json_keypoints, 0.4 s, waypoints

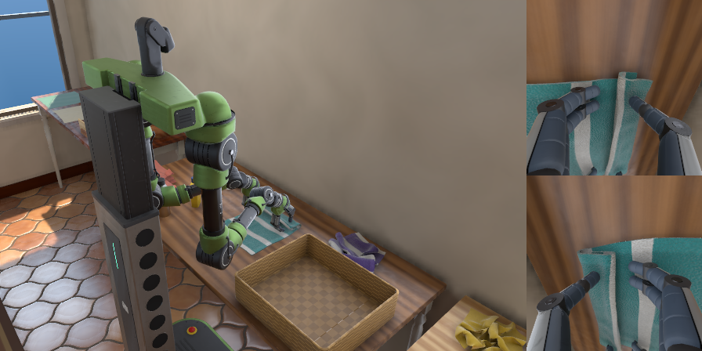R 524 -92 833, 30 0 -95, -95 0 -30, 40, tips 0 -29 145, 12 28 147, -12 28 146. L 524 103 832, 30 0 -95, 95 0 30, 40, tips 0 29 145, 12 -28 147, -12 -28 146. Base. Camera -564 -1196 1920, 57 66 -48, 76 -65 1
{"right": {"points": [487.8, -91.9, 947.2, 552.6, -91.7, 841.9, 495.6, -91.5, 823.8], "thumb": [0.0, -28.9, 145.2], "index": [11.5, 28.0, 146.6], "middle": [-11.5, 28.0, 146.4]}, "left": {"points": [487.7, 102.3, 946.0, 552.6, 103.0, 840.6, 495.0, 102.7, 822.4], "thumb": [0.0, 29.5, 145.4], "index": [11.5, -28.0, 146.5], "middle": [-11.5, -28.1, 146.4]}, "base": [0.0, 0.0, 0.000]}

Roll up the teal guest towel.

{"right": {"points": [495.0, -90.6, 950.9, 545.3, -90.6, 837.9, 486.5, -90.5, 827.5], "thumb": [0.0, -29.4, 145.3], "index": [11.5, 28.6, 146.4], "middle": [-11.5, 28.2, 146.3]}, "left": {"points": [495.5, 102.1, 949.9, 545.7, 102.5, 836.8, 486.4, 102.2, 826.5], "thumb": [0.0, 29.2, 145.3], "index": [11.5, -28.4, 146.5], "middle": [-11.5, -28.0, 146.4]}, "base": [0.0, 0.1, 0.000]}
